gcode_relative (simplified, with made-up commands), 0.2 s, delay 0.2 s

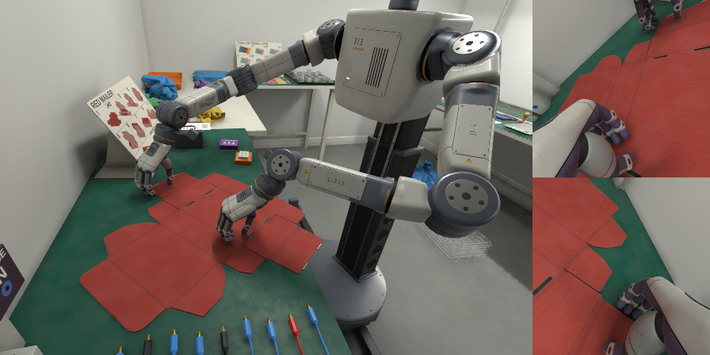R 686 -198 18, -9 -5 -100, 89 44 -10, 48, tips 15 15 125, 21 79 125, 4 78 125, -12 79 122, -28 80 109. L 555 82 18, 0 0 -100, -94 34 0, 20, tips 15 -30 124, 22 -64 125, 4 -64 125, -12 -65 122, -28 -67 109. Base. Camera 773 556 496, -45 -73 -52, -87 49 6

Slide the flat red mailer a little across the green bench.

T1 G91 G1 X-21.8 Y-5.5 Z0.3 A0.3 B0.2 C-4.2 S47.3
T1 M100 (middle) -1.0 0.4 0.0
T2 G91 G1 X0.7 Y1.5 Z0.1 A-0.1 B-0.2 C-4.5 S20.3
